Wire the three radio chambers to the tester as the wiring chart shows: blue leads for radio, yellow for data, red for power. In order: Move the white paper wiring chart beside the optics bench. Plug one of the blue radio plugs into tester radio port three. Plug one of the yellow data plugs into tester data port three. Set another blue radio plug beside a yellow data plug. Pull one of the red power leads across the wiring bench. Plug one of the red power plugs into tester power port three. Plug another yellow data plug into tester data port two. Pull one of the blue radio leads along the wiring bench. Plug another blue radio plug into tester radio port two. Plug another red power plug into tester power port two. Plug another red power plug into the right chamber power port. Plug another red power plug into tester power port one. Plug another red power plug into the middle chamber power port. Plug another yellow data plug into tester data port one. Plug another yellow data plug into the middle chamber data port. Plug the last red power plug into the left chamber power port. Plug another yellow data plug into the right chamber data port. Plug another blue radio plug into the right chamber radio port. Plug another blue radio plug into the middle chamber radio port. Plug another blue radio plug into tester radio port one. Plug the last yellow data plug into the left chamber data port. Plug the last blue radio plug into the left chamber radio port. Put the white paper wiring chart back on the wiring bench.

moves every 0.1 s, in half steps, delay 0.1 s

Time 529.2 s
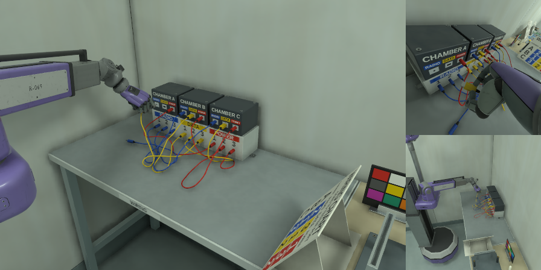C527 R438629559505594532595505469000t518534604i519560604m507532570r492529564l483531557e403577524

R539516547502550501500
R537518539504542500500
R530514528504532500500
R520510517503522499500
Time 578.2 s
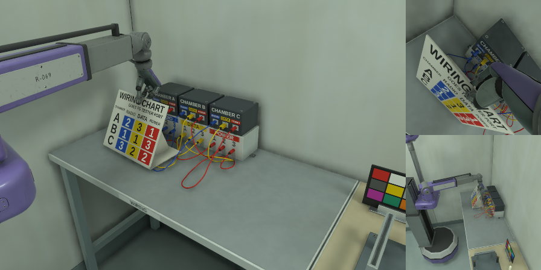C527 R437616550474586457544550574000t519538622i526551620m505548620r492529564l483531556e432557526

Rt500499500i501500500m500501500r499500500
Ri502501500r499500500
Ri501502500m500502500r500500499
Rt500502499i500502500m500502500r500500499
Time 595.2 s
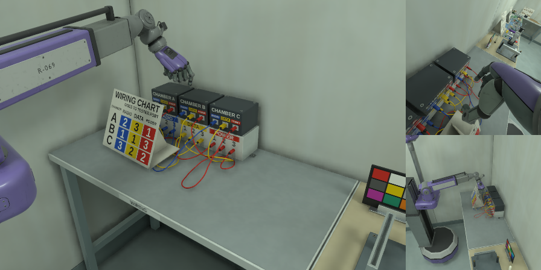C527 R476589531503593536586515451039t515508616i515588617m506537587r492531578l481533570e437541502

hold
hold
hold
hold
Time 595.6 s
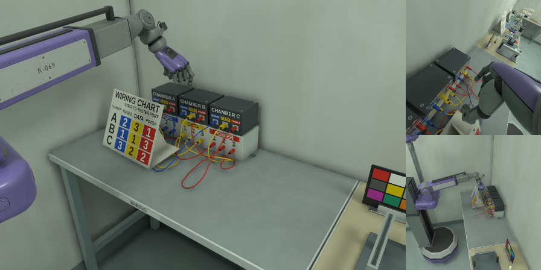C527 R476589531503593536586515451039t515508616i515588617m506537587r492531578l481533570e437541502

done
